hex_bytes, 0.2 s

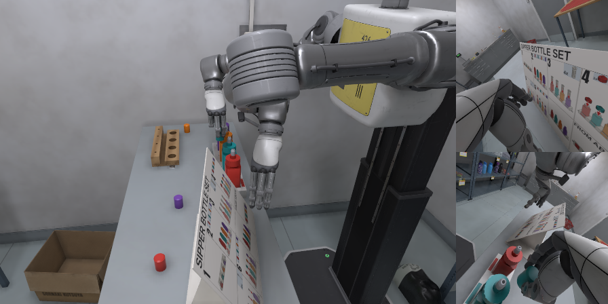R -25 477 947, 3 100 -1, 7 -1 -100, 22, tips 15 29 134, 25 66 136, 7 68 135, -11 47 60. L 85 488 627, 0 100 0, 20 0 98, 104, tips 9 10 133, 25 -112 135, 6 -113 135, -11 -113 131. Base. Camera 696, 0 51 86, 100 -1 0

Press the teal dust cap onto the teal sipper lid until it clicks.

9487557F1817810743ED38008008008008008008008008008008008007FF8067FE800800800000800800800800800800800800800800800800800800800
